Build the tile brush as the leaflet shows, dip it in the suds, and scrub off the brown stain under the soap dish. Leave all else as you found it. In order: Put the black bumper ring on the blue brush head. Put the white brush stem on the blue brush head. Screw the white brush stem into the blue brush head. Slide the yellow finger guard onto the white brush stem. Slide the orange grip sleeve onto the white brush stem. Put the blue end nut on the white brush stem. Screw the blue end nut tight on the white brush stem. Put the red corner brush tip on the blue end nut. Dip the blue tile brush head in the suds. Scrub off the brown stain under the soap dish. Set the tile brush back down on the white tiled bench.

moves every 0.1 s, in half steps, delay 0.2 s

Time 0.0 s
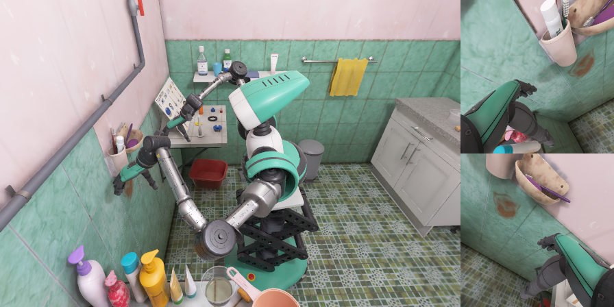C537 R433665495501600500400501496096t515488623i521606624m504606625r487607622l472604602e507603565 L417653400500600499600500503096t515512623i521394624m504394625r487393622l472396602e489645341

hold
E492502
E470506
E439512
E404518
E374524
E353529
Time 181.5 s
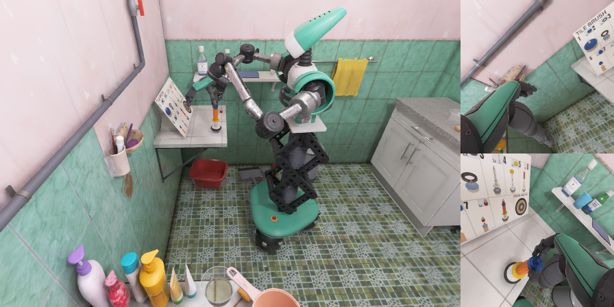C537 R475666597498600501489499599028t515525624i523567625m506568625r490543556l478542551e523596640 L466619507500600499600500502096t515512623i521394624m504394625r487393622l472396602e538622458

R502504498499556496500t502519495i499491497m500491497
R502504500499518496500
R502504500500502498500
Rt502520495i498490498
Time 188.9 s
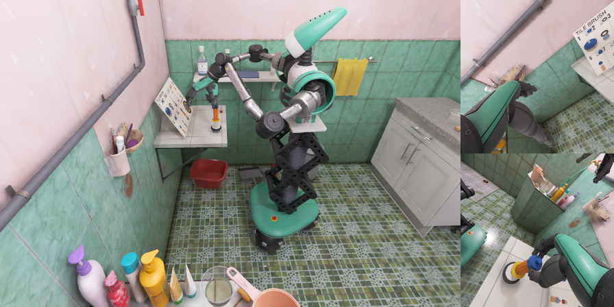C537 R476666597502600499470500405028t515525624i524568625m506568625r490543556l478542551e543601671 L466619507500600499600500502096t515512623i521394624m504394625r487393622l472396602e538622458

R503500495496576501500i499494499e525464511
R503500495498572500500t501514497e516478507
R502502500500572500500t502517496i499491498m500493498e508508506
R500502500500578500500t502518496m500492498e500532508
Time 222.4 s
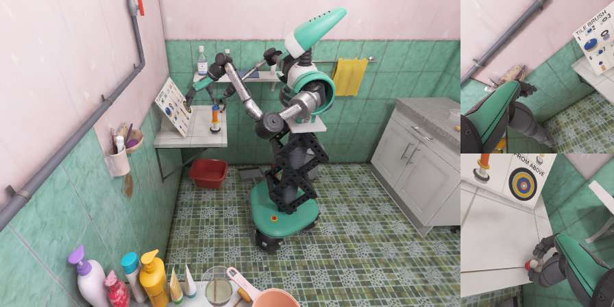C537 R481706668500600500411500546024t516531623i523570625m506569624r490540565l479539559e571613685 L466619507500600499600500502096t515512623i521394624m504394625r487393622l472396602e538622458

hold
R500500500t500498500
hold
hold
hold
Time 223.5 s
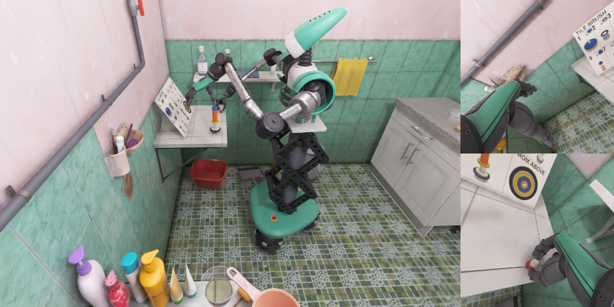C537 R481706668500600500411500546023t515528624i523566626m506566625r490540566l479539560e571613685 L466619507500600499600500502096t515512623i521394624m504394625r487393622l472396602e538623458

Rt500504500i500493500m500494500
Rt500505500i500494500m500494500
Rt500502500i500499500m500494500
Ri500498499m500499499
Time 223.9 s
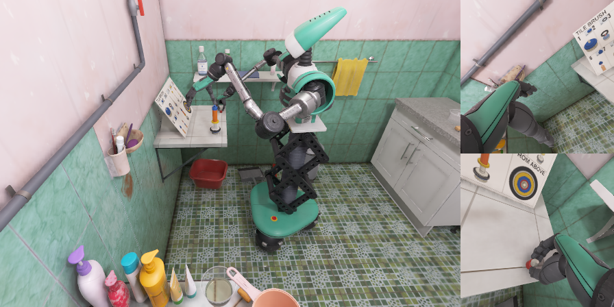C537 R481706668500600500411500546014t515531625i524560626m506560626r490540566l479539560e571613685 L466619507500600499600500502096t515512623i521394624m504394625r487393622l472396602e538623458

Rt501507498i500495498m500498498r500500499l500500499
Rt501511497i499493498m500496498r500500497l500500497
hold
Rr500500497l501500497
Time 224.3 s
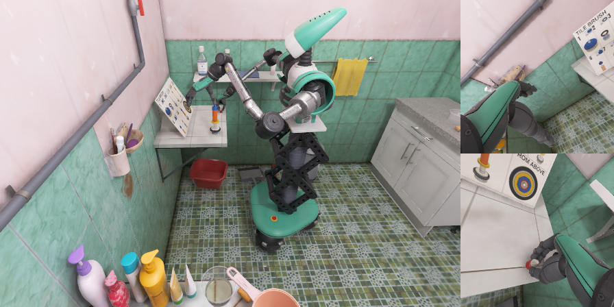C537 R481706668500600500411500546012t515532625i524559626m507559625r490540565l479539559e571613685 L466619507500600499600500502096t515512623i521394624m504394625r487393622l472396602e538623458

Rr500500497l501501498
Rl501501498
Rm499496498r500500497l500500498
Rl500500498
Rr500501497l500500498
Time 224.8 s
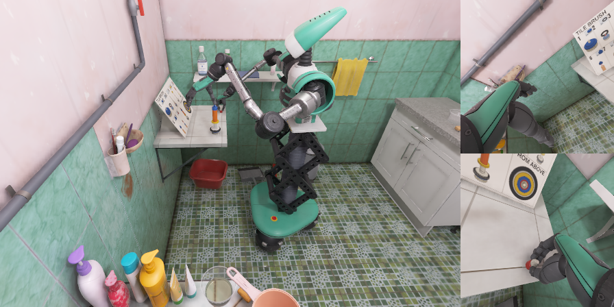C537 R481706668500600500411500546012t515532625i524559626m507559626r490540561l479540555e571613685 L466619507500600499600500502096t515512623i521394624m504394625r487393622l472396602e538623458

hold
Rt502510497r500501498l500501498
hold
hold
R501478494500498500500r499501499l500501499
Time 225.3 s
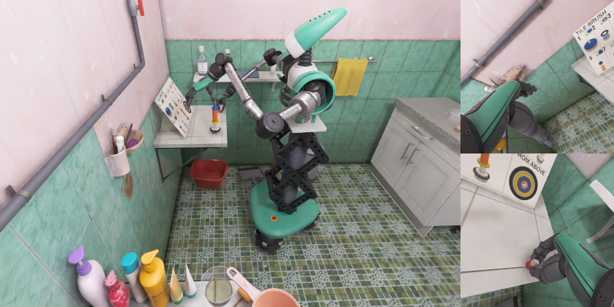C537 R481706668500600500411500546011t515532625i524559626m506559625r490541558l479541552e571613685 L466619507500600499600500502096t515512623i521394624m504394625r487393622l472396602e538623458

R499456486500492500500
R495434460500470500500
R494426436500444500500t501510497r500501499
R492422412500426500500m500495498
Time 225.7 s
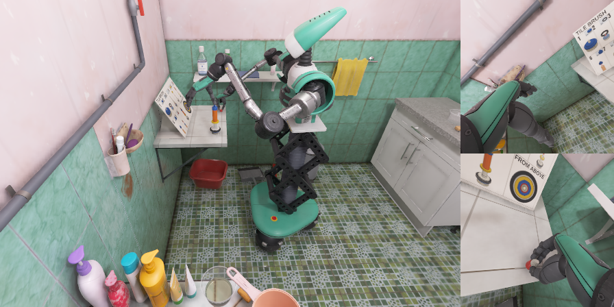C537 R481700666500600500409500542011t515532624i524559626m506559625r490542556l478542551e574612686 L466619507500600499600500502096t515512623i521394624m504394625r487393622l472396602e538623458

R490422402500418500500t501512497i499493498
R489422396500416500500t502513496m500494497r500501500
R488424394500414498500
R488422394498414498500i498492497
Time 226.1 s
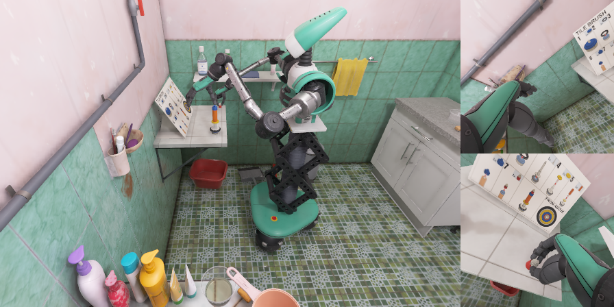C537 R479685648500600501400500492011t515533624i524559626m506559625r490543556l478542551e576610687 L466619507500600499600500502096t515512623i521394624m504394625r487393622l472396602e538623458

R488422394498416498500
R489422396498416500500e434474480
R488422394498416500500e422468471
R488420394498416498500
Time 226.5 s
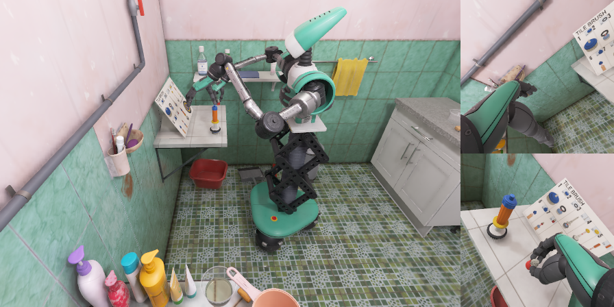C537 R477669627500600501421500438011t515533624i524558626m506559625r490543556l478542551e566607684 L466619507500600499600500502096t515512623i521394624m504394625r487393622l472396602e538623458

R490422394498416498500
R491426397498418498500
R491436406498426500500
R493462426500444500500
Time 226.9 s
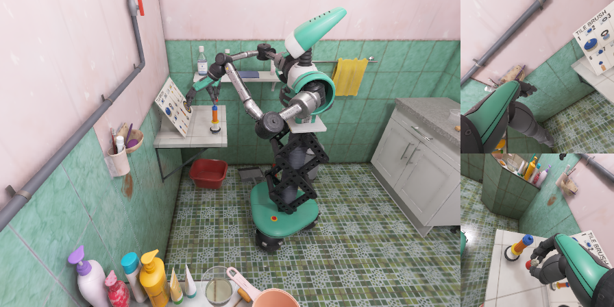C537 R475652604500600500475500403011t515533624i524558626m506558625r490543556l478542551e548601674 L466619507500600499600500502096t515512623i521394624m504394625r487393622l472396602e538623459

R497488449500464500500
R499502476500484498500e476496477
hold
R500498502498500500500
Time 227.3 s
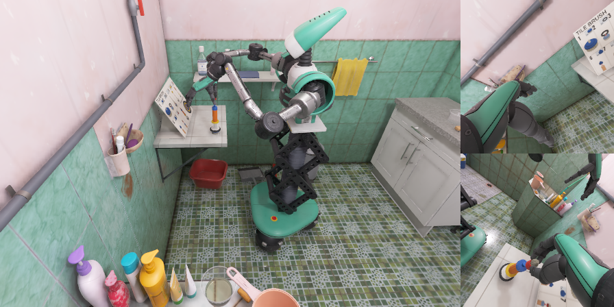C537 R474647592501600500505500400011t515533624i524558626m506559625r490543556l478542551e538600665 L466619506500600499600500502096t515512623i521394624m504394625r487393622l472396602e538623459

hold
R500500500
hold
hold
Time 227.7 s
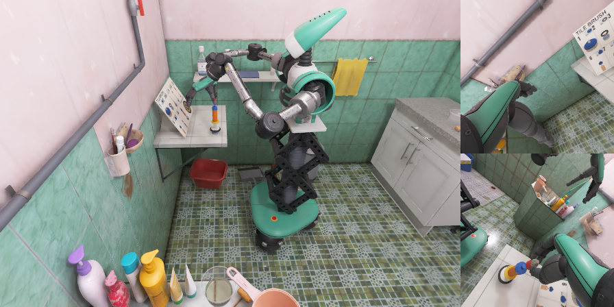C537 R474647593500600499505499400011t515533624i524558626m506558625r490543556l478542551e538600665 L466619507500600499600500502096t515512623i521394624m504394625r487393622l472396602e538623459

hold
R500510500498500502500
R500520498497500503500
R500528498496500501500
R500528498
